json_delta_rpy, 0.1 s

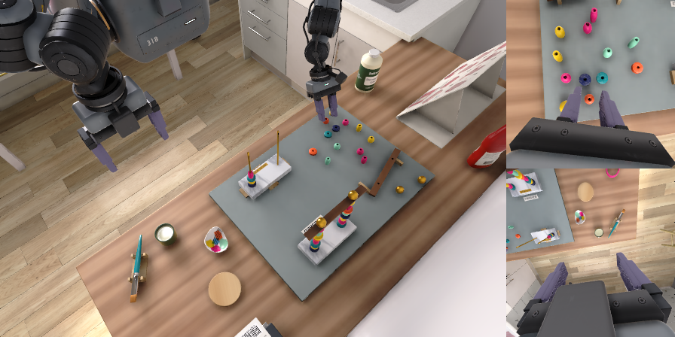R 530 -313 432, 0 0 -100, 0 -100 0, 94. L 509 264 59, 48 -14 -87, -27 -96 0, 35. Base. Camera 949 -357 894, -44 31 -84, 64 77 -6

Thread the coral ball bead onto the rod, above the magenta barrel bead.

{"left": {"position": {"x": 0.1, "y": -0.1, "z": -6.3}, "grip": 0.18}}
